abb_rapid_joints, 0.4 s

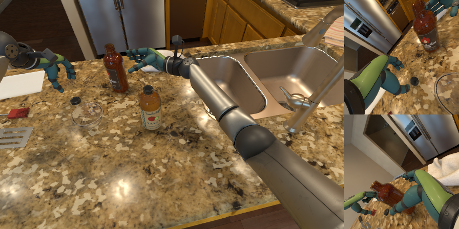R joints 56 0 -38 45 104 -38 11, 718 133 117, -18 98 -13, 98 18 -2, 96, tips 15 -12 123, 21 106 124, 4 106 125, -13 107 122, -28 104 102. L joints 48 48 -29 91 54 -77 11, 632 350 94, 1 0 -100, -99 17 -1, 54, tips 15 -12 124, 24 -82 126, 6 -82 125, -10 -40 66, -22 -39 60. Head -2 50. Camera 127 -2 517, 64 -2 -77, -3 -100 0
T_ROB_R: MoveAbsJ [55.5,-0.1,-37.6,45.3,104.4,-38.5,10.8], vmax, fine, tool0;
T_ROB_R: g_MoveTo 96.0;
T_ROB_R: Set_thumb [15.0,-12.1,123.1];
T_ROB_R: Set_index [21.1,105.7,124.2];
T_ROB_R: Set_middle [4.0,106.3,125.3];
T_ROB_R: Set_ring [-12.5,106.7,121.6];
T_ROB_R: Set_little [-28.1,104.4,102.2];
T_ROB_L: MoveAbsJ [47.7,48.3,-29.2,91.0,53.8,-77.0,11.2], vmax, fine, tool0;
T_ROB_L: g_MoveTo 54.5;
T_ROB_L: Set_thumb [15.1,-12.4,124.5];
T_ROB_L: Set_index [23.5,-81.6,125.6];
T_ROB_L: Set_middle [6.0,-82.1,125.3];
T_ROB_L: Set_ring [-9.9,-40.0,66.1];
T_ROB_L: Set_little [-21.7,-39.1,59.6];
Set_head [-1.8,50.4];

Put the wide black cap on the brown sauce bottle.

T_ROB_R: MoveAbsJ [55.0,-2.4,-40.1,45.9,104.8,-34.8,11.0], vmax, fine, tool0;
T_ROB_R: g_MoveTo 92.9;
T_ROB_R: Set_thumb [15.0,-7.1,124.1];
T_ROB_R: Set_index [21.1,100.7,125.2];
T_ROB_R: Set_middle [4.0,101.3,125.3];
T_ROB_R: Set_ring [-12.5,101.7,121.6];
T_ROB_R: Set_little [-28.1,101.4,104.2];
T_ROB_L: MoveAbsJ [44.5,48.4,-29.3,91.2,52.6,-73.9,11.4], vmax, fine, tool0;
T_ROB_L: g_MoveTo 54.6;
T_ROB_L: Set_thumb [15.3,-12.1,124.5];
T_ROB_L: Set_index [23.7,-81.4,125.6];
T_ROB_L: Set_middle [6.0,-82.3,125.3];
T_ROB_L: Set_ring [-10.0,-39.8,66.4];
T_ROB_L: Set_little [-21.2,-38.4,59.6];
